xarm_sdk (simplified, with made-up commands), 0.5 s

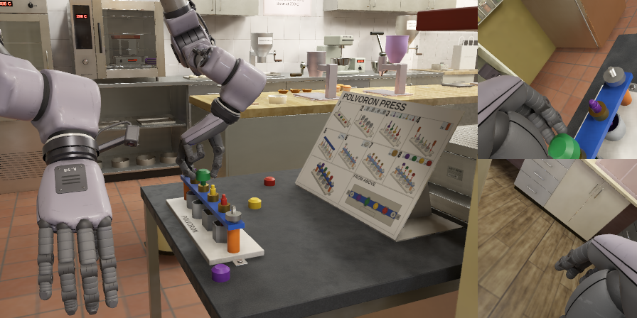R 620 59 124, 0 0 -100, 100 0 0, 96, tips 15 -12 123, 26 105 124, 5 106 125, -16 106 122, -40 102 103. L 218 314 116, 2 4 -100, 50 86 4, 30, tips 14 -23 124, 22 -68 126, 5 -67 126, -12 -43 56, -28 -40 51. Base. Camera 1144 37 397, -90 35 -25, 37 93 0
right.set_servo_cartesian([620.0, 58.8, 123.7, 180.0, 0.0, 90.0])
right.set_gripper_position(850)
right.move_thumb(15.0, -12.0, 123.1)
right.move_index(25.9, 105.4, 124.4)
right.move_middle(5.0, 106.3, 125.3)
right.move_ring(-16.1, 106.2, 121.7)
right.move_little(-39.7, 102.0, 103.2)
left.set_servo_cartesian([218.4, 314.2, 115.6, 177.5, -0.4, 149.8])
left.set_gripper_position(265)
left.move_thumb(14.3, -22.7, 124.0)
left.move_index(22.4, -68.4, 125.6)
left.move_middle(5.0, -66.9, 125.5)
left.move_ring(-11.8, -42.7, 55.8)
left.move_little(-27.7, -40.2, 51.2)
base.move(0.0, 0.0, 0.0)

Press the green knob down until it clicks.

right.set_servo_cartesian([619.9, 58.8, 123.6, 180.0, 0.0, 90.0])
left.set_servo_cartesian([217.4, 311.1, 134.7, 178.0, -0.3, 149.8])
left.set_gripper_position(379)
left.move_thumb(14.6, -18.1, 124.0)
left.move_index(23.4, -75.7, 125.1)
left.move_middle(5.0, -76.3, 125.0)
left.move_ring(-11.6, -40.2, 64.8)
left.move_little(-26.6, -37.8, 58.7)
base.move(0.0, 0.1, 0.0)
